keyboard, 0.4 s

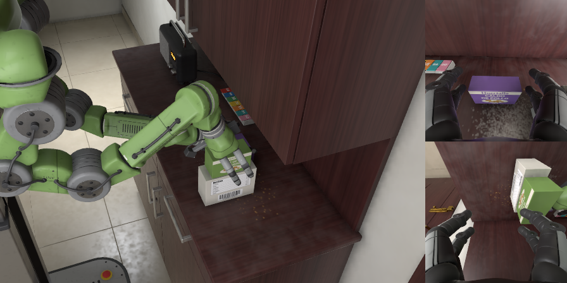R 82 823 832, 39 91 16, -37 -1 93, 84, tips 18 -50 146, 18 50 147, -18 50 146, -18 -50 147. L 122 976 1089, 84 42 34, 37 0 -93, 117, tips 18 66 147, 18 -67 147, -18 -66 147, -18 66 147. Camera 1942, 2 67 74, 100 -3 0

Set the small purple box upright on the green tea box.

R> d21 f12 s62 x1 L> f30 x10 thumb 0 -1 0 index 0 5 0 middle 0 6 0 ring 0 -6 0
